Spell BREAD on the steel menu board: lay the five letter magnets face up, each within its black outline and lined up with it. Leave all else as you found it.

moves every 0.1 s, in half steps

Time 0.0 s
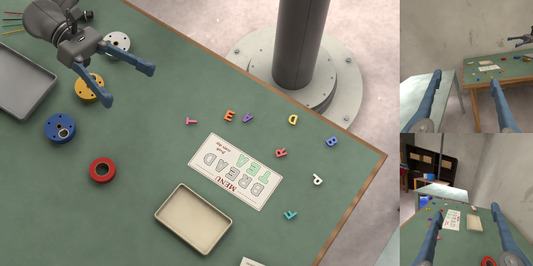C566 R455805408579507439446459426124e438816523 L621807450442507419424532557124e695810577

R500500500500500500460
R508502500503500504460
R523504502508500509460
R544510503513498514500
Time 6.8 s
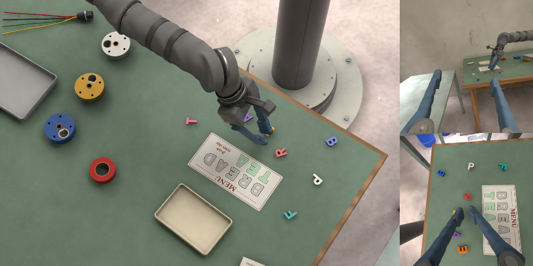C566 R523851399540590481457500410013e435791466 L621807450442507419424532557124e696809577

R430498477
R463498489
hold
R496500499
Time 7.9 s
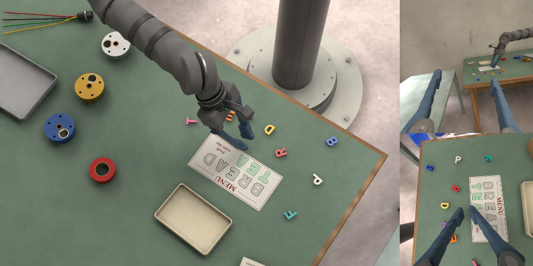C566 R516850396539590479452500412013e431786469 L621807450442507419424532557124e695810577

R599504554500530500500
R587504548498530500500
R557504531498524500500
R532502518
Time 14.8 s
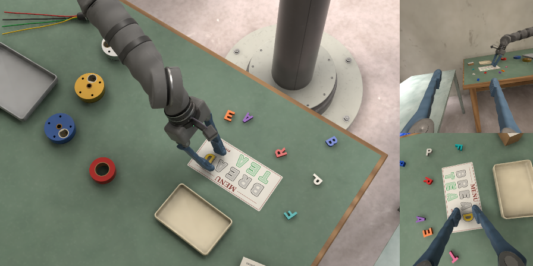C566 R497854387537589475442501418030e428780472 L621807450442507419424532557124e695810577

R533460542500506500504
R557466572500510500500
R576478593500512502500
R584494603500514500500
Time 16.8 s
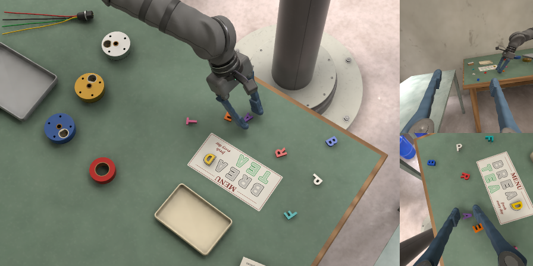C566 R518855413532590470431500427034e427778474 L621807450442507419424532557124e695810577

R500520500
R500512500
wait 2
R500502500500500500490
R500502500500500500490
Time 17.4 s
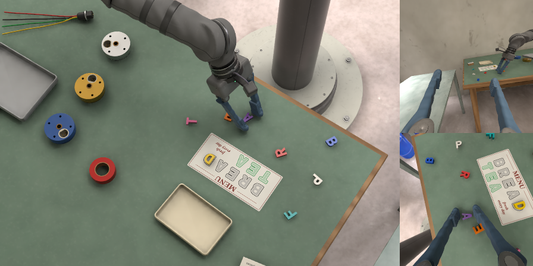C566 R518857413532590470431500427034e427780474 L621807450442507419424532557124e695810577

R500502500500500500490
hold
R500502500500500500495
hold
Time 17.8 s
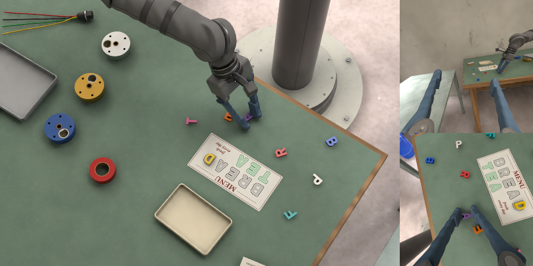C566 R518857413532590470431500427023e427780475 L621807450442507419424532557124e695810577

R500502500500500500495
hold
hold
R496488493500498500490
R492474479
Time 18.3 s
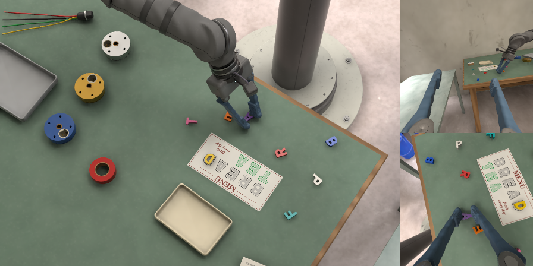C566 R518857413532590470432500427023e427780474 L621807450442507419424532557124e695810577

R483464455500494500500
R470466431500490500500
R456478411500488500500
R447490399500486500500
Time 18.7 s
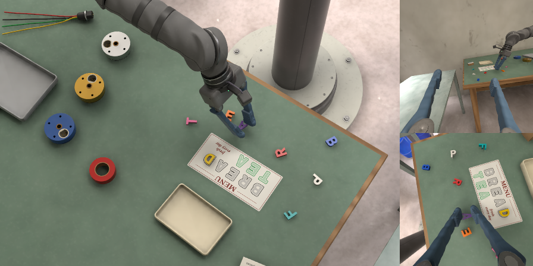C566 R514852403533590472435500424023e427777473 L621807450442507419424532557124e695810577

R444504395500486500500
R449512400500486500500
R461516420500488500500
R472514442498490500500
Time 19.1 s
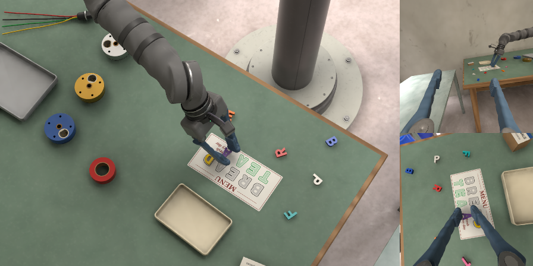C566 R505853387536590475441501419023e431784469 L621807450442507419424532557124e695810577

R483510467
R490504482
hold
hold
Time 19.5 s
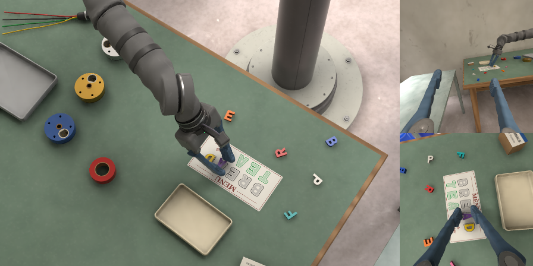C566 R503854383537590475443500418023e432787468 L621807450442507419424532557124e695810577

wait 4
R500500500500498500500
hold
hold
hold
R500506500
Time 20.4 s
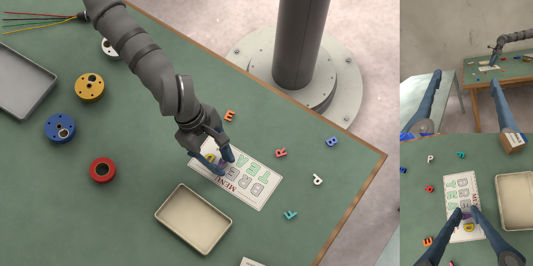C566 R503854383537590475444500417023e432787468 L621807450442507419424532557124e695810577

R500510500
R500514500
R500512500
R500510500
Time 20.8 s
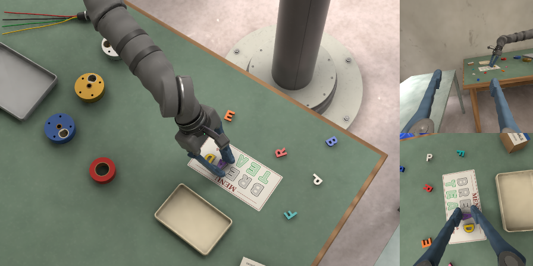C566 R503856383537590475444500417023e433788468 L621807450442507419424532557124e695810577

R500506498500498500510
R500502498500500500507
R500500500500500500500
hold
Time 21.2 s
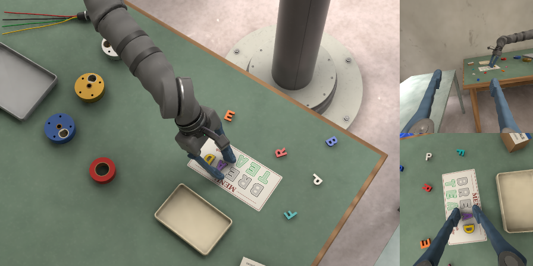C566 R503856383537590476444500417033e433788468 L621807450442507419424532557124e695810577

hold
hold
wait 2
R500488500
R502476500500502500500
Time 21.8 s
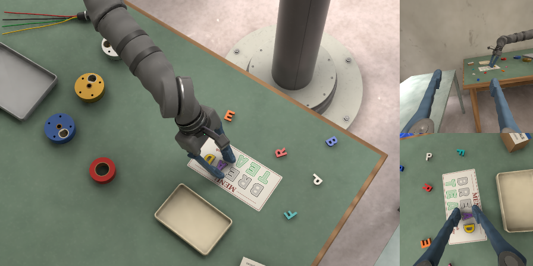C566 R503856383537590476444500417030e433788468 L621807450442507419424532557124e695810577

R519462502500512500500
R538460509502524502505
R569466517502538502500
R594476520500544502500e537552472
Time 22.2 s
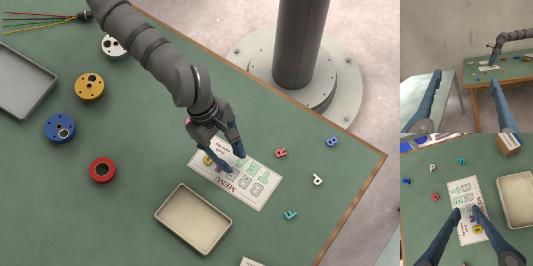C566 R510850384532590472433500426031e433787466 L621807450442507419424532557124e695810577

R609486517500548502500e558572462
R613494512498550500500
R605504516498552498500
R595510524495550497500e567554460
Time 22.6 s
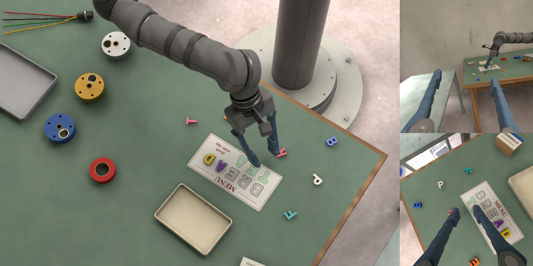C566 R527849387523590463415500447035e443799460 L621807450442507419424532557124e695810577

R572514524495546497500e547516458
R551512520493538497500e525470452
R529508513495526497500e508454460
R511504506498516498500e501460473
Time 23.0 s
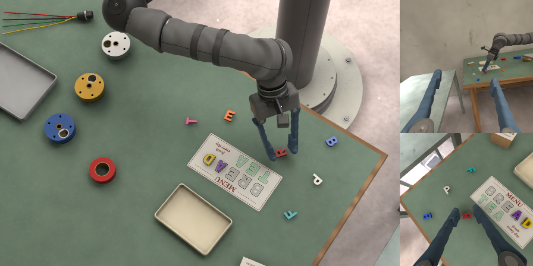C566 R536851390516589456406500466035e449798452 L621807450442507419424532557124e695810577

R503502504e499474486
Re498482492
hold
hold
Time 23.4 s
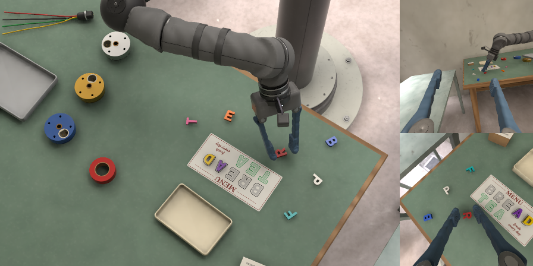C566 R536851390515589456405500468035e449795450 L621807450442507419424532557124e695810577

hold
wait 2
R500514500
R500526500
R500532502e500504502
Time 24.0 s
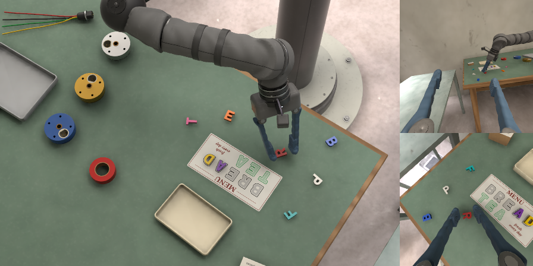C566 R536853390515589456405500468035e449795451 L621807450442507419424532557124e695810577

R502530502
R500520500
R500512500
R500506500
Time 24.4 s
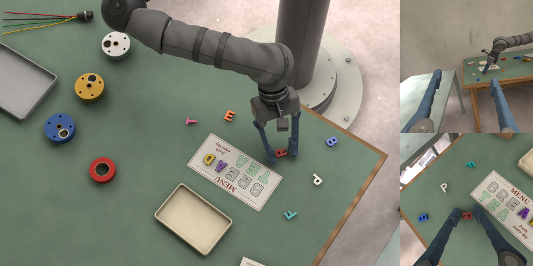C566 R536857390515589456405500468035e449796451 L621807450442507419424532557124e695810577

R500504500500500500490
R500504500500500500490
R500504500500500500490
hold
R500502500500500500492
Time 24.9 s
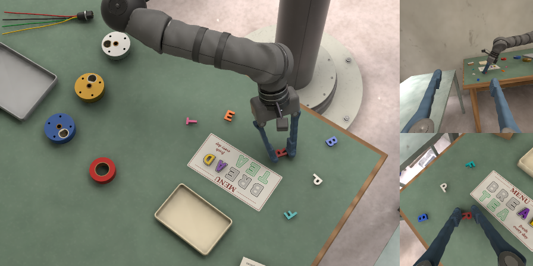C566 R536857390515589456405500468025e449796451 L621807450442507419424532557124e695810577

hold
R500502500500500500495
hold
hold
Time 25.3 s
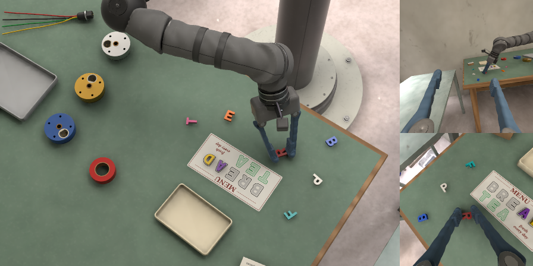C566 R536857390515589456405500468023e449796451 L621807450442507419424532557124e695810577

R501488494500496500490
R497476486500490500500
R486468472500478500500
R472470465500468500500
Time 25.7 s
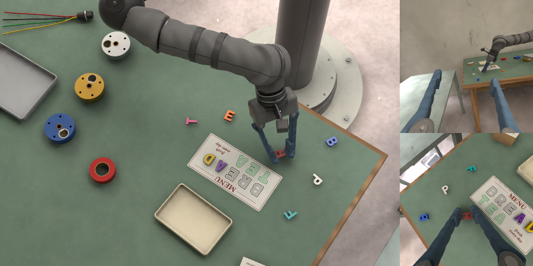C566 R535854388518589457408500461023e448794451 L621807450442507419424532557124e695810577

R458478462500460498500
R446486464500456498500
R437496460500456498500
R436498454500456498500
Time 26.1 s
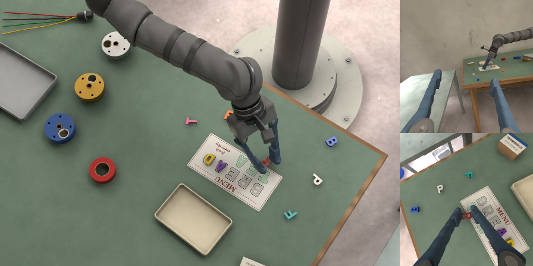C566 R526852381528589463420500440023e442787454 L621807450442507419424532557124e695810577

R439504451500456500500
R448510455500456500500
R460512465498460498500
R472510475498466498500
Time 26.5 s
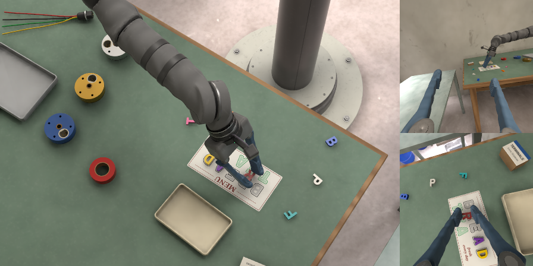C566 R518853375536589471437501422023e439784456 L621807450442507419424532557124e695810577

R483506485498476500500
R493504493
R498502498500494500500
R498502500
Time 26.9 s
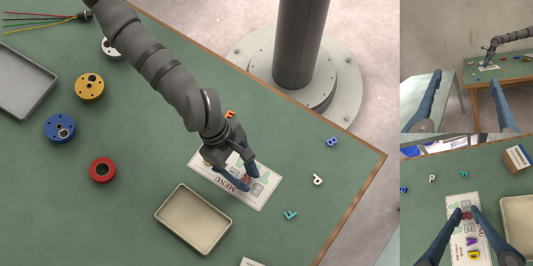C566 R516854373539588474443500418023e440784455 L621807450442507419424532557124e695810577

R498502500500498500500
hold
R500500500
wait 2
R500506500
R500510500500498500500
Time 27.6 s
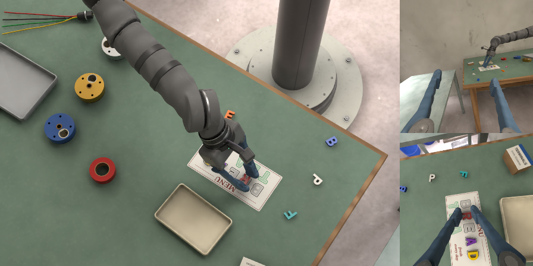C566 R516854373539588474444500417023e440784455 L621807450442507419424532557124e695810577

R500514500
R500512500
R500510500
R500506500500500500510
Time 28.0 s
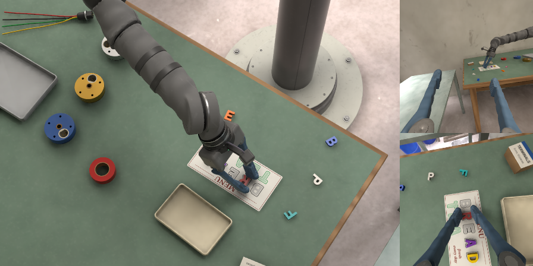C566 R516856373539588474445500417023e440785455 L621807450442507419424532557124e695810577

R500502500500500500507
hold
hold
hold
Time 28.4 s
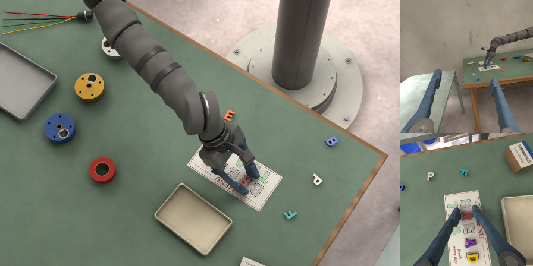C566 R516856373539588474445500417030e440785455 L621807450442507419424532557124e695810577

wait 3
R500488500
R502476502500502500500
R511462506492510502500
R526456515485518505505
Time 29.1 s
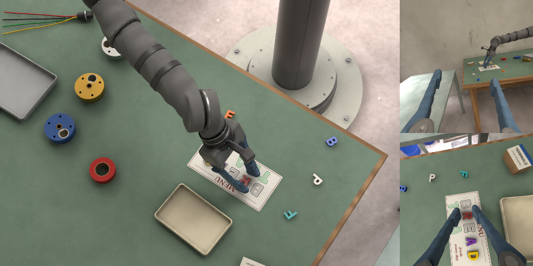C566 R517853374538588473443499418030e439784456 L621807450442507419424532557124e695810577

R544454528486528511500
R561458539493536518500
R572472543508536521500e556516444
R574486544521532524500
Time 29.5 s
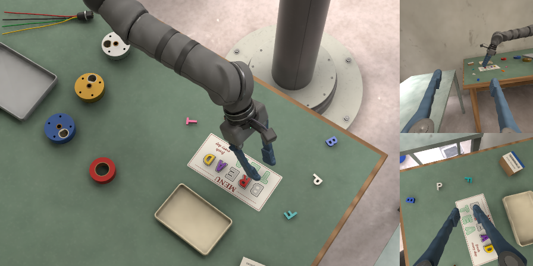C566 R525847379525590464431491429035e442784453 L621807450442507419424532557124e695810577

R575496546534526526500
R577502548540522527500
R577504550542520526500
R577504550544518526500
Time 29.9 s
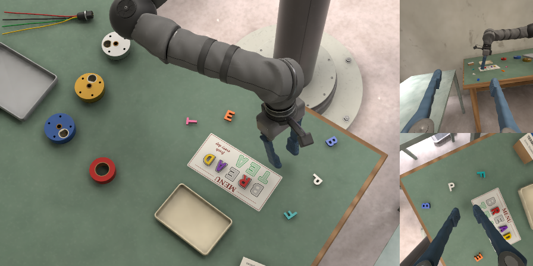C566 R538847386508598480422494438035e458787439 L621807450442507419424532557124e695810577

R578502552544514526500
R578502552544514526500
R577504550544512526500
R575508548544512526500
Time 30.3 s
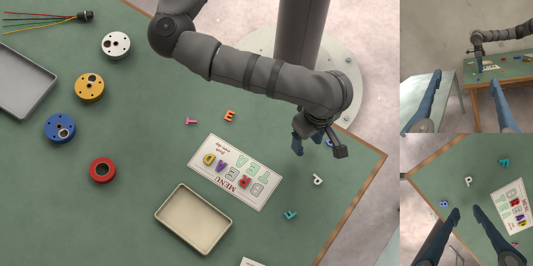C566 R550848394494600505418498443035e479785427 L621807450442507419424532557124e695810577

R568514545544512526500
R561520541544510524500
R547518531539510523500e614482481
R533514522535508520500
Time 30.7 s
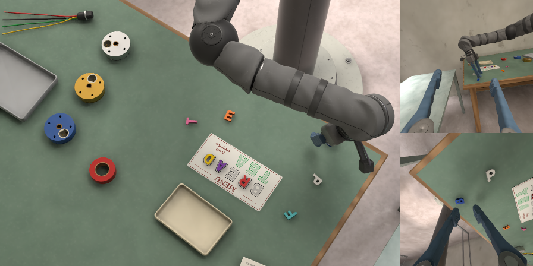C566 R561850401481593530415500448035e500783422 L621807450442507419424532557124e695810577

R519506513523506514500
hold
R502500502505502503500
hold
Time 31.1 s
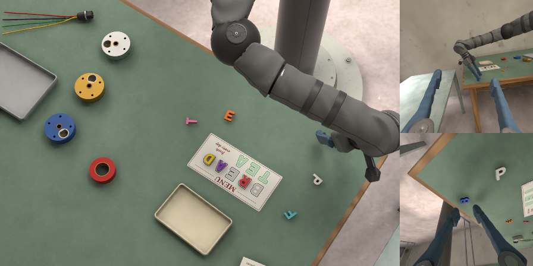C566 R563851403477588541413500451035e509781421 L621807450442507419424532557124e695810577

hold
hold
R500500500
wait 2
R500514500
R500526500
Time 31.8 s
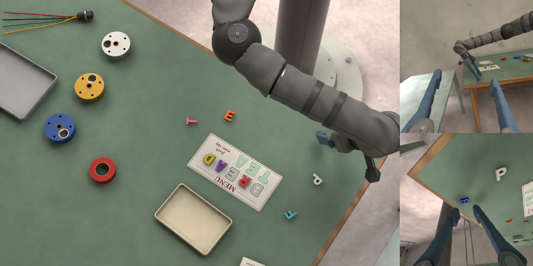C566 R563852403477588541413500451035e509781421 L621807450442507419424532557124e695810577

R502534500
R502530500
R500520500
R500512500
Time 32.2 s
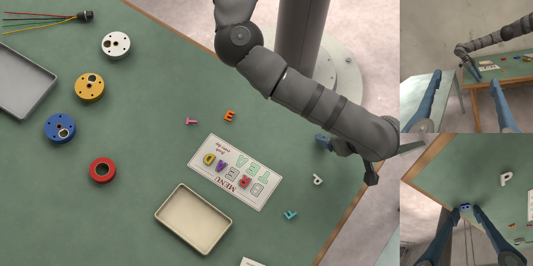C566 R563857403477588541413500451035e510784422 L621807450442507419424532557124e695810577

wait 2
R500504500500498500490
R500504500500498500490
R500504500500500500490
hold
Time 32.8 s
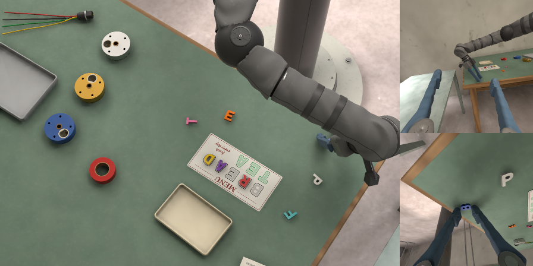C566 R564857403477588541413500450025e511784422 L621807450442507419424532557124e695810577

R500502500500500500495
hold
hold
hold
R500502500500500500495
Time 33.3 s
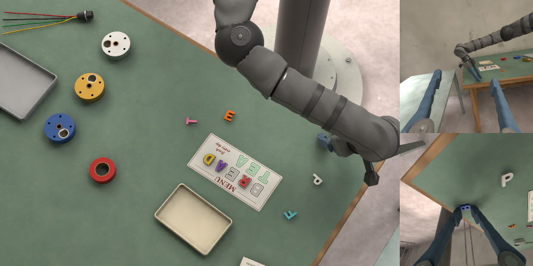C566 R564857403477588541413500450024e510784422 L621807450442507419424532557124e695810577

hold
hold
R498488500500506500490
R498474498500512500500
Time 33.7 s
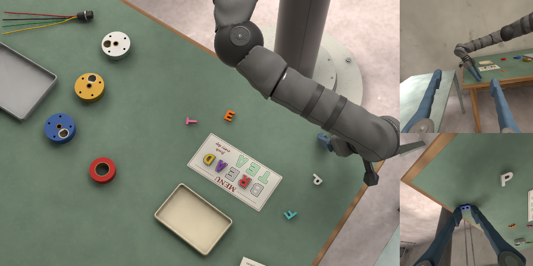C566 R563856403477588541413500451023e510784422 L621807450442507419424532557124e695810577

R493462493500526500500
R488462490502538500500
R482472483502546500500
R478486480502550500500
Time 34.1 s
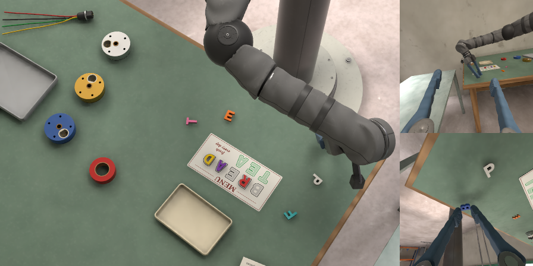C566 R561851401486588545404500471023e505783421 L621807450442507419424532557124e695810577

R473494477500552500500
R471498475500552500500
R471500475500552500500
R472500475500552500500
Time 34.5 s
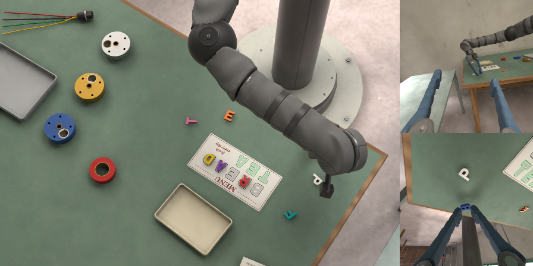C566 R557850397500588547400500500023e497786423 L621807450442507419424532557124e695810577

R472500475500552500500
R472500475500552500500e453528518
R470502473500552500500e453530520
R470500473500552500500
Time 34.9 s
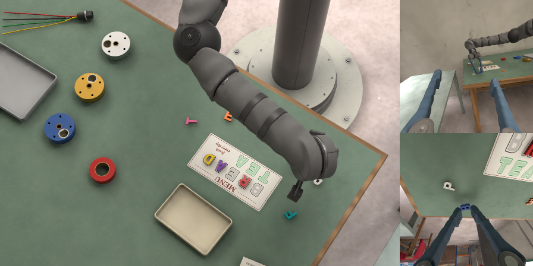C566 R552850393514588545404500529023e489790426 L621807450442507419424532557124e695810577

R470500473500550500500
R472500475500550500500
R472500475500552500500
R472500475500552500500
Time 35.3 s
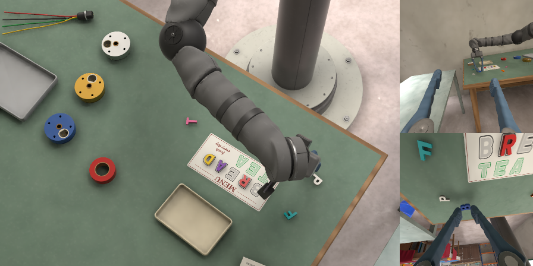C566 R548850389526588539417500556023e481794429 L621807450442507419424532557124e695810577

R472500475500552500500
R471500475500552500500
R471500475500552500500
R470500473500552500500
